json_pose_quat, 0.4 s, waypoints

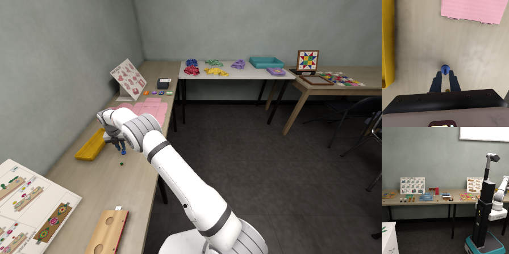R 648 405 46, 0 0 -100, -1 -100 0, 17. Base. Head -12 40. Camera 7 132 683, 75 -16 -64, -21 -98 0
{"arm": {"position": [0.648, 0.405, 0.046], "rotation": [0.001, 1.000, -0.007, -0.002], "gripper": 0.017}, "base": [0.000, 0.000, 0.000], "head": [-0.216, 0.698]}

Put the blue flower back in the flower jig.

{"arm": {"position": [0.648, 0.405, 0.023], "rotation": [0.000, 1.000, 0.000, 0.000]}, "base": [0.000, 0.000, 0.001]}
